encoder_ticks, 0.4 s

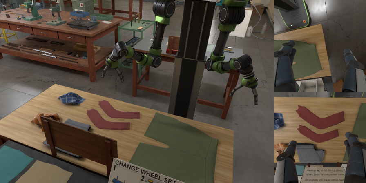R joints 27 5 119 -34 -98 -134, 421 -460 1115, 0 0 -100, -8 100 0, 126, tips 0 -75 146, 12 74 147, -12 74 147. L joints 28 -15 139 -26 -92 -145, 321 400 1114, 0 0 -100, 32 95 0, 126, tips 0 75 145, 12 -74 147, -12 -74 147. Torso joints 810. Base. Camera 1599 154 1832, -80 -29 -53, -36 93 3
2352,2102,3400,1666,929,524,126,0,-75,146,12,74,147,-12,74,147,2362,1878,3625,1750,998,398,126,0,75,145,12,-74,147,-12,-74,147,810,0,0,2048

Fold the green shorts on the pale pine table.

2354,2098,3406,1666,928,522,126,0,-75,146,12,74,147,-12,74,147,2365,1874,3629,1752,999,396,126,0,75,145,12,-74,147,-12,-74,147,810,92,13,2043
